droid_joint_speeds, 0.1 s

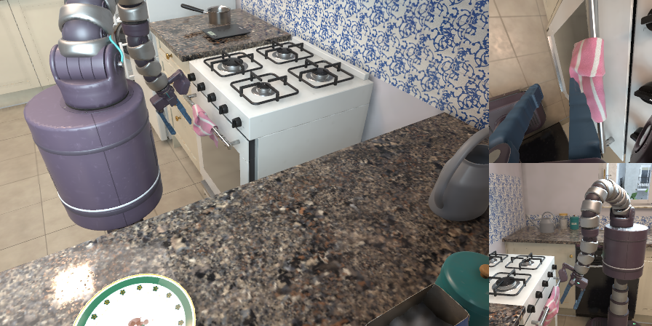R joints -61 24 0 27 49 -9 103, 377 379 738, 43 5 -90, 90 -2 43, 67. Torso joints 300. Camera -20 -917 1542, 36 70 -61, 88 -47 -1

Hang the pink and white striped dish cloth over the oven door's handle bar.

[-0.16, -0.08, 0.01, 0.08, 0.03, -0.02, 0.13, 0.32, 0.000]
